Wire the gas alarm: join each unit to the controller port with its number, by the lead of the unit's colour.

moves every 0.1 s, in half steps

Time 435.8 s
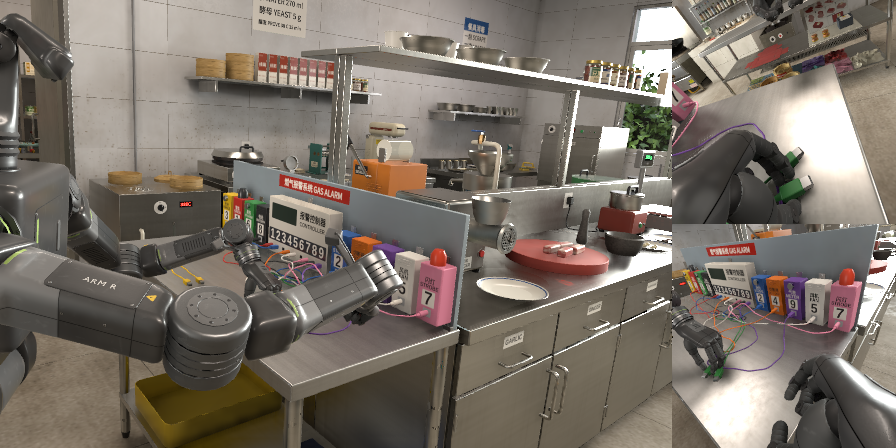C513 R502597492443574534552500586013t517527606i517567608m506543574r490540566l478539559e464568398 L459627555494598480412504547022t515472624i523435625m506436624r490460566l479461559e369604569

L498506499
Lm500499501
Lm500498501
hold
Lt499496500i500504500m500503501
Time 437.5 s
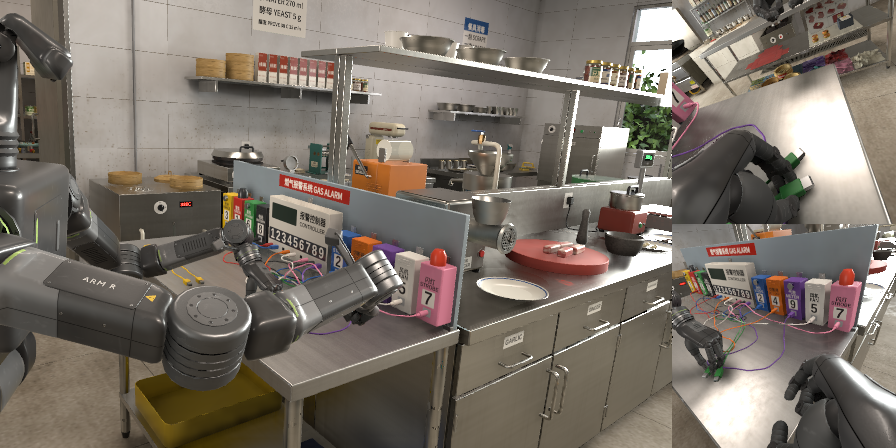C513 R502597492443574534552500586013t517527606i517567608m506543574r490540566l478539559e464568398 L459627555494598480412504547011t515467624i524441625m506441624r490460561l479460555e369604569

Lt502480493r500500497l500500498
hold
L497508500r500499497l500500498
L497494500
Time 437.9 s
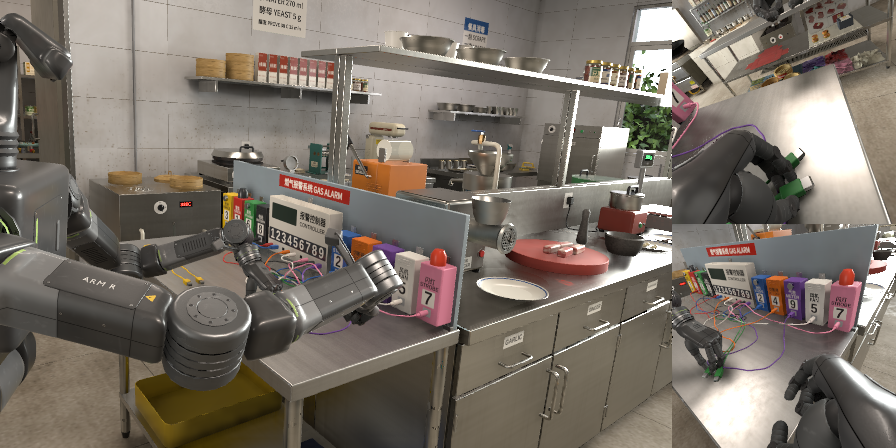C513 R502597492443574534552500586013t517527606i517567608m506543574r490540566l478539559e464568398 L459627555494598480412504547011t515467624i524442625m506441624r490460558l479460553e369604569

L497472500
L495444506500492503500r499499499l500499499
L492424517500478500500t502486496i498507498m500506498e499484514
L487428530500462500500r500499499l500499499
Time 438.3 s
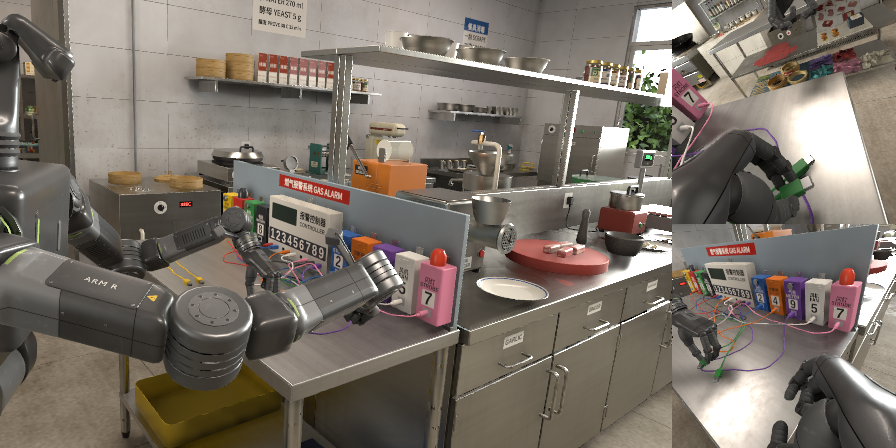C513 R502597492443574534552500586013t517527606i517567608m506543574r490540566l478539559e464568398 L458618557495598480408503540011t515467624i524441626m506441625r490459557l478459552e370602571

L481450541500450500500r500499499l500499499
L479472550499442502500
L478488551499438502500
L480496553500438500500r500499500
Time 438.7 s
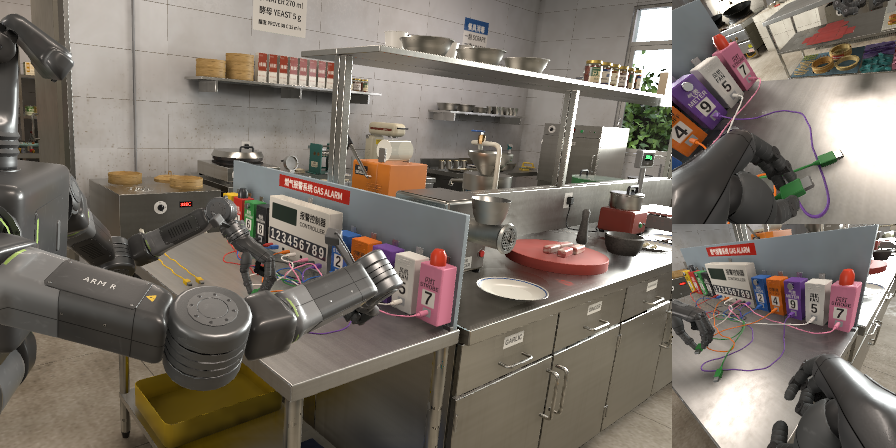C513 R502597492443574534552500586013t517527606i517567608m506543574r490540566l478539559e464568398 L456613565501598478400503508011t515467624i523441626m506441625r490458556l478458551e362601572

L478498551500438500500
L478498551500438500500
L478498551500438503500e479514489
L478500551500438503500t502485495i499508497
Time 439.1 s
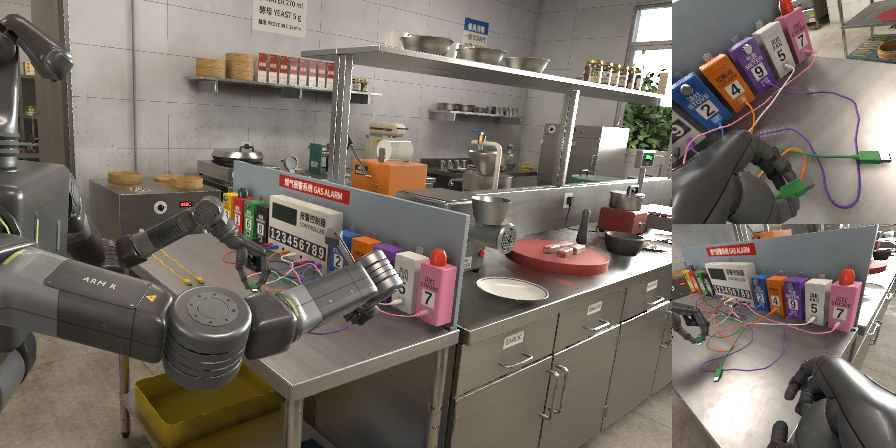C513 R502597492443574534552500586013t517527606i517567608m506543574r490540566l478539559e464568398 L452613576510598480405503468011t515467624i523441626m506441625r490457556l478458551e355603571

L481500551500438503500t502483495i499509497m500508497
L481498551500438500500t502481493i499510496m500509496
L479498550500438500500t502486495i499507497m500506497
L478498551500440500500
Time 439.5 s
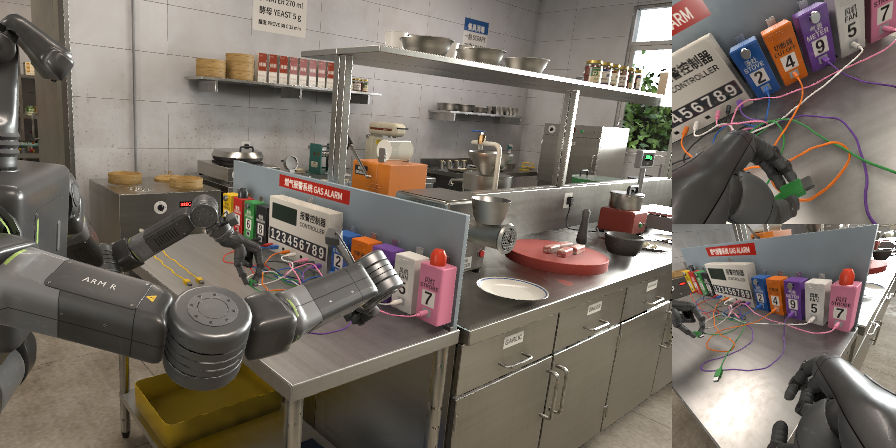C513 R502597492443574534552500586013t517527606i517567608m506543574r490540566l478539559e464568398 L448613587517597486430502429011t515467624i524441625m506441625r490457556l478458551e354605569

L479498550502440501500t502484495i498508498m499507497
L481498551502438501500t502482494i498509497m499508496
L481498548500438503500t502484495i499508497m500507497
L481498548499438502500t502482494i499509496m500508496
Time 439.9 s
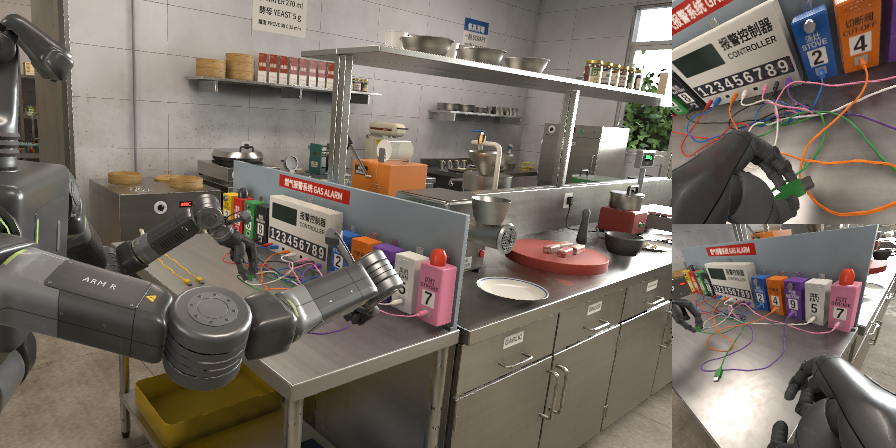C513 R502597492443574534552500586013t517527606i517567608m506543574r490540566l478539559e464568398 L445613596520598492458501409011t515467624i524441625m506441625r490457556l478458551e357607567

L479498550499438502500t502486496i499507498m500506498
L481498551500438500500
L481498551502440501500t502485495m499507497
L479498550502440501500t502486496m499507497
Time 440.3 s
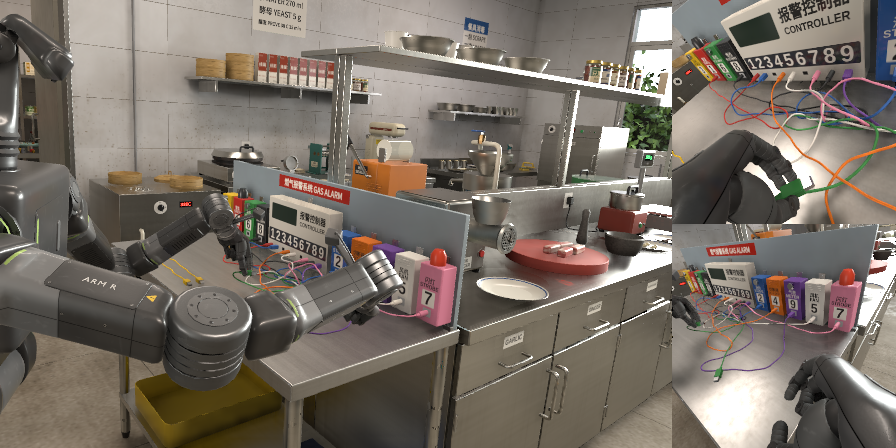C513 R502597492443574534552500586013t517527606i517567608m506543574r490540566l478539559e464568398 L441614608521598501502501400011t515467624i524441626m506441625r490457556l478458551e364607567

L479498550500438503500
L482498549499438502500
L482498549499440502500
L484498543502446501500
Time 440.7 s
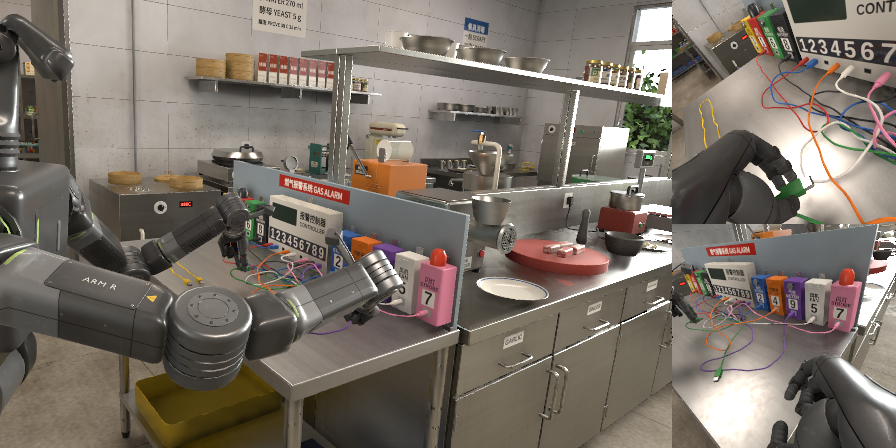C513 R502597492443574534552500586013t517527606i517567608m506543574r490540566l478539559e464568398 L438614618519598508541500409011t515467624i524441626m506441625r490457556l478458551e373605567

L487496533502458501500
L491496521502472501500
hold
hold
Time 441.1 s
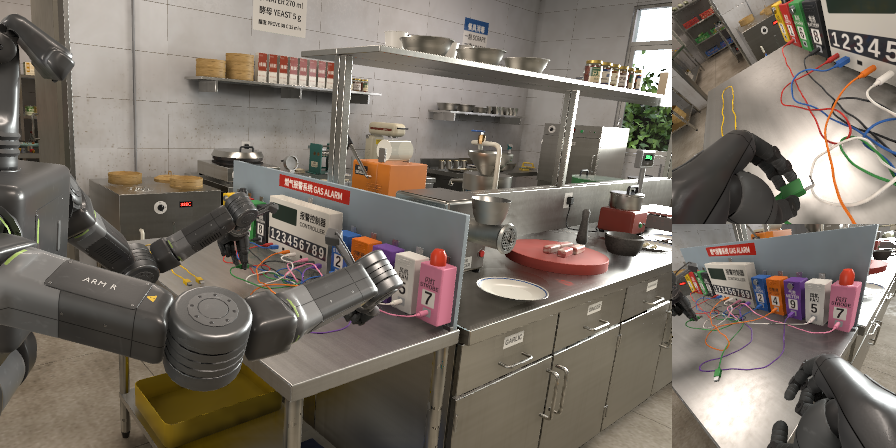C513 R502597492443574534552500586013t517527606i517567608m506543574r490540566l478539559e464568398 L436614622516598512556501417011t515467624i524441626m506441625r490457556l478458551e378603567

hold
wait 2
B504501501
B514505505
B527510510
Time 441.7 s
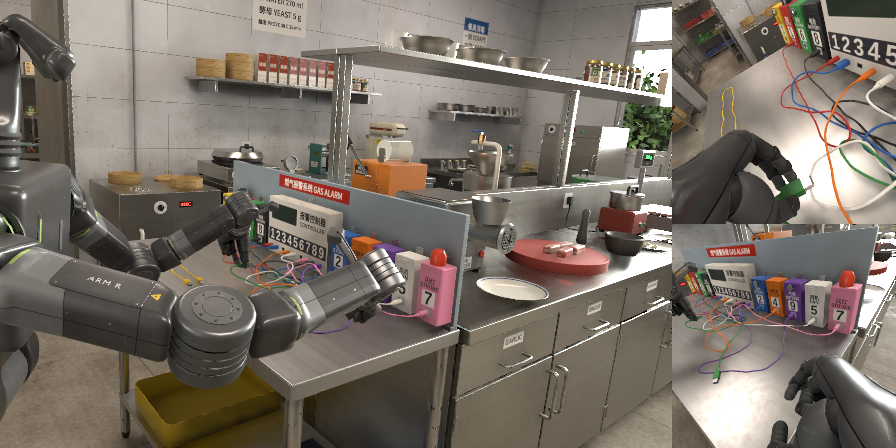C513 R503597494443574534551500586013t517527606i517567608m506543574r490540566l478539559e466568400 L437613624517598512556501417011t515467624i524441626m506441625r490457556l478458551e380603568

B540515514
B549518517
B553519518
B549518517
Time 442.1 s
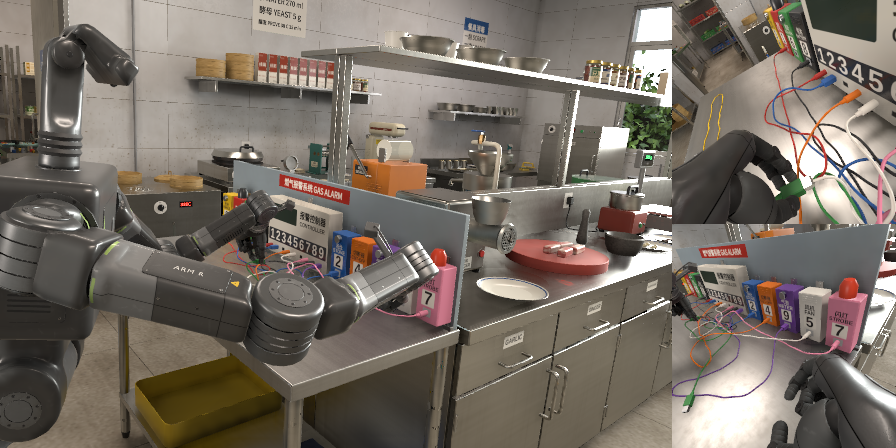C513 R520598514441574531547501588013t517527606i517567608m506543574r490540566l478539559e485568416 L448614640515598513560501420011t515467624i524441626m506441625r490457556l478458551e391603580

B541515514
B528510510
B514504505
hold
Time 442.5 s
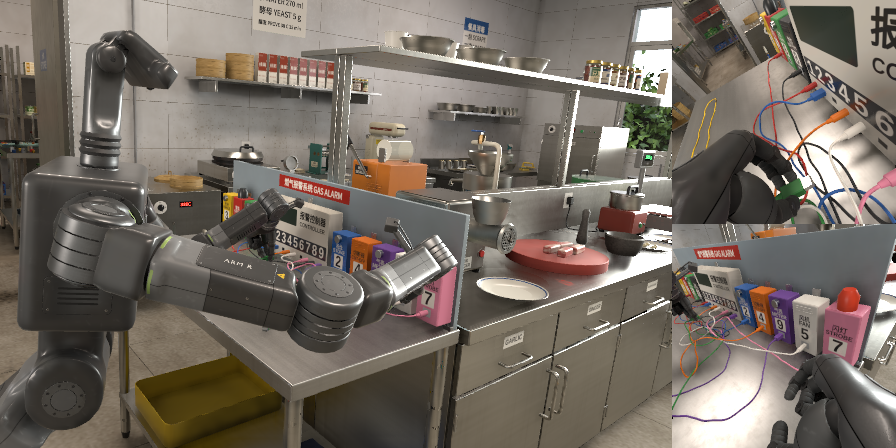C513 R528598524440574529544501590013t517527606i517567608m506543574r490540566l478539559e498568426 L452614648515598513562501422011t515467624i524441626m506441625r490457556l478458551e398604589

hold
hold
hold
hold
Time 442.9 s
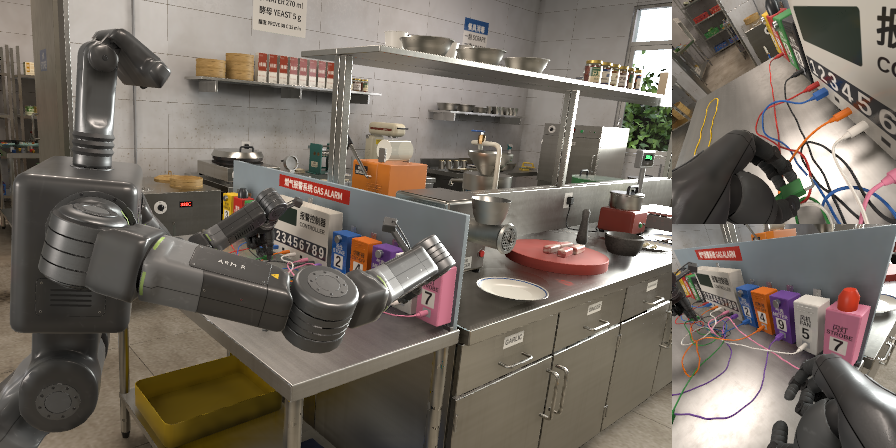C513 R527597523440574530545500589013t517527606i517567608m506543574r490540566l478539559e497568426 L451614648515598513562501422011t515467624i524441626m506441625r490457556l478458551e398603588

hold
hold
hold
hold
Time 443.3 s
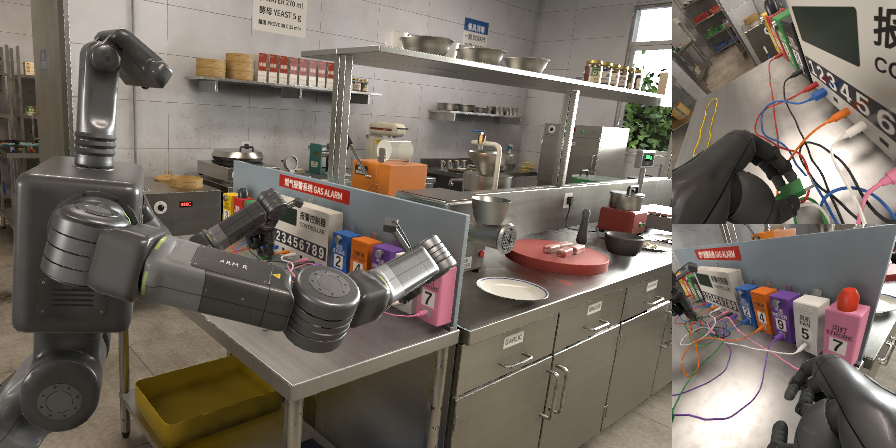C513 R527597523440574530545500590013t517527606i517567608m506543574r490540566l478539559e497568427 L451614648515598513562501422011t515467624i524441626m506441625r490457556l478458551e398604588

hold
hold
L511500509503500500500
L524502518
L540508533506500499500
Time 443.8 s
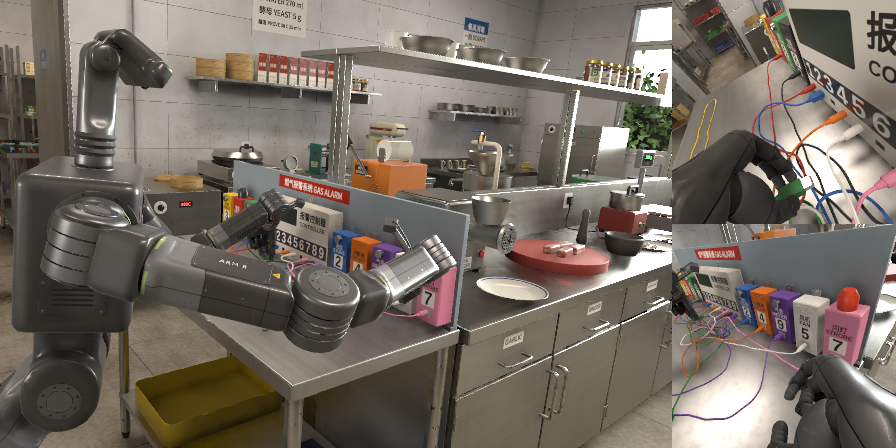C513 R527597523440574530545500589013t517527606i517567608m506543574r490540566l478539559e497568427 L453614650515598514562502422011t515467624i524441626m506441625r490457556l478458551e400603588

L550510543507500500500
L553512546507500500500
L550508541507500500500t501484495i498509497
L538506532506500499500t501482494i498510497m500508497
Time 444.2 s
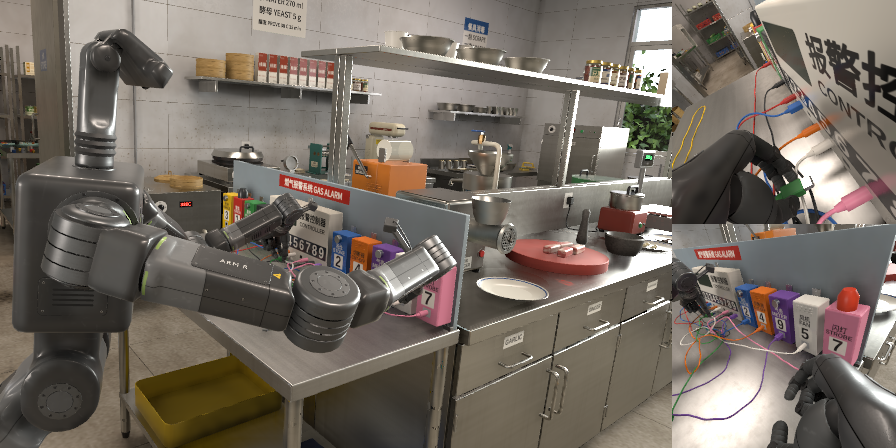C513 R527597523440574530545500589013t517527606i517567608m506543574r490540566l478539559e497568427 L463617658515597518562505422011t515467624i524441626m506441625r490457556l478458551e409598589

L530502523t502483495
L516500512t502485495i499508497m500507497
hold
Li499508497
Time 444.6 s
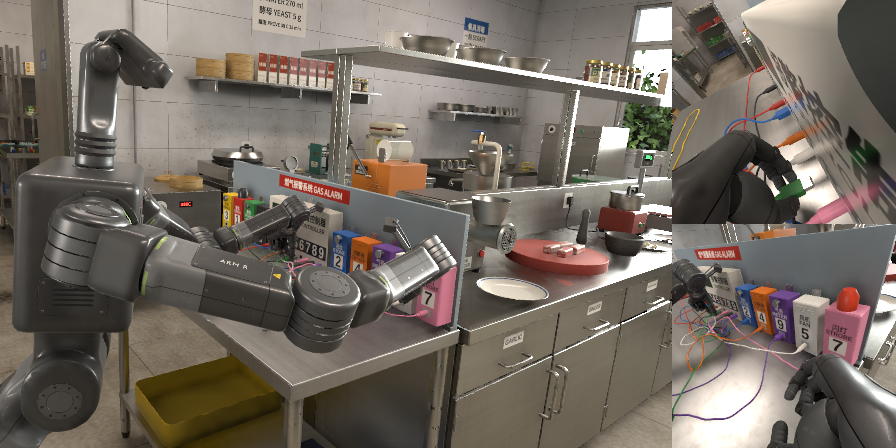C513 R527597523440574530545500590013t517527606i517567608m506543574r490540566l478539559e497568426 L467618662515597519562506422011t515467624i524442626m506441625r490457556l478458551e413595589

hold
hold
L506496505501498498500
L514496511501496498500
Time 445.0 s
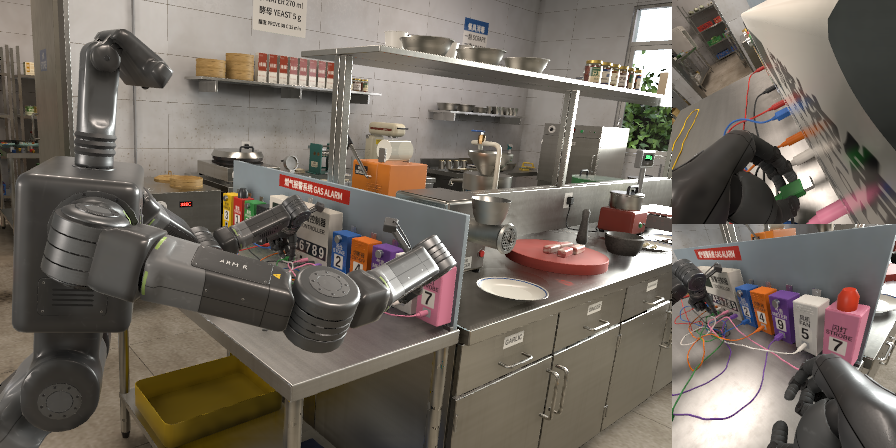C513 R527597523440574530545500589013t517527606i517567608m506543574r490540566l478539559e497568426 L467618662515597519563506422011t515467624i524442626m506441625r490457556l478458551e413595589

L519496512500496500500
L515496509
L511496506
L506496505
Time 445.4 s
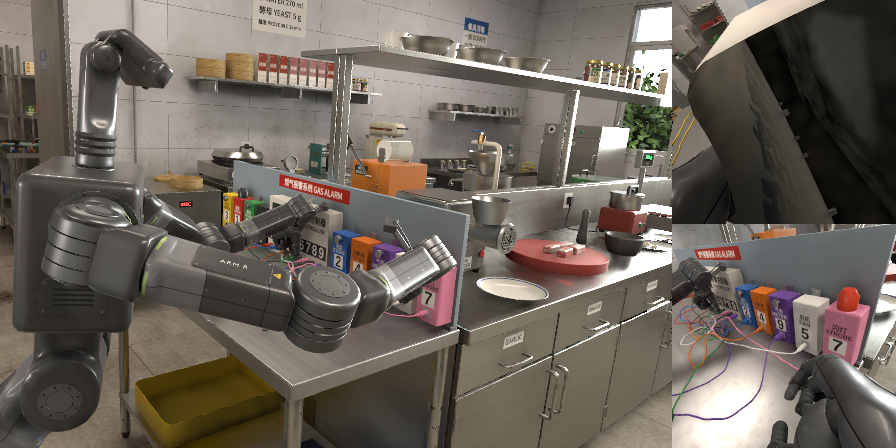C513 R527597523440574530545500590013t517527606i517567608m506543574r490540566l478539559e497568426 L471618665514597519564506423011t515467624i524442626m506441625r490457556l478458551e418592589

L506496505
L508496503
hold
L503496500501500498500t502482495i498509497m500508497
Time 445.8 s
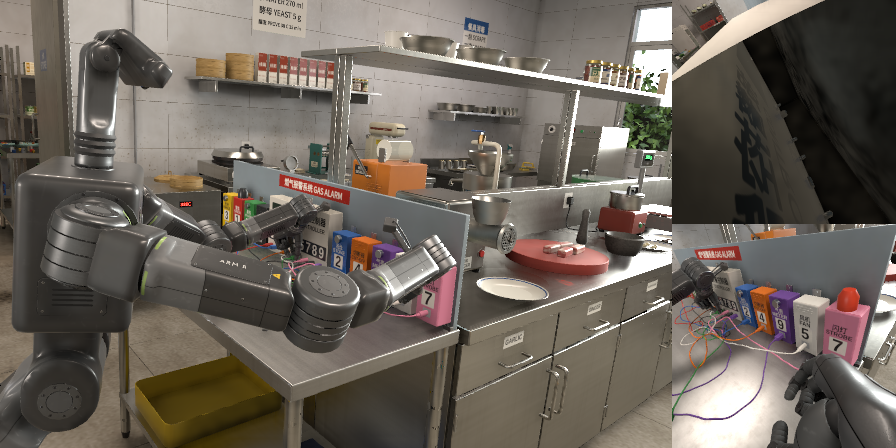C513 R527597523440574530545500589013t517527606i517567608m506543574r490540566l478539559e497568426 L472618665514597519564506423011t514467624i524442626m506441625r490457556l478458551e419590589

Lt503481494i498510497m499509496
Lt503479492i498511496m499510495
hold
Lt506466485i497517493m499516492l500500501
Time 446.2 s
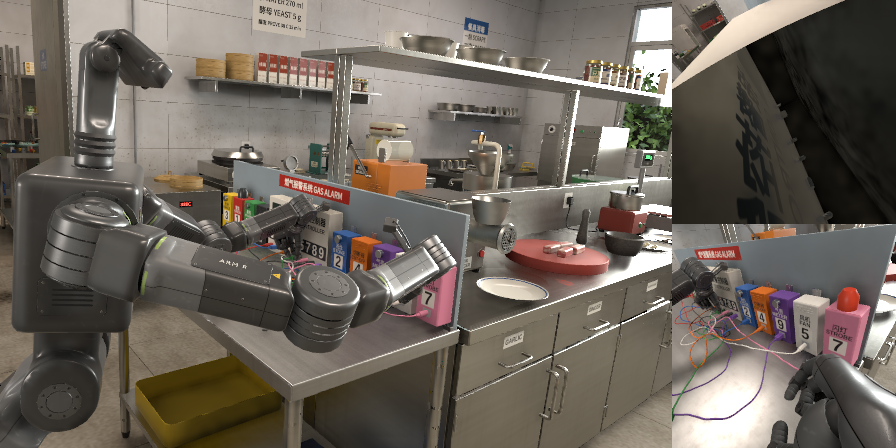C513 R527597523440574530545500590013t517527606i517567608m506543574r490540566l478539559e497568427 L472618666515597519564506424011t514467624i524442626m506441625r490457556l478458551e419590589

L501498498500500497500t509451470i495526487m499524486r500500501
Lt510449465i494527485m499526484
L503498500t510448465i494528485r499500500l501500500
L504498501
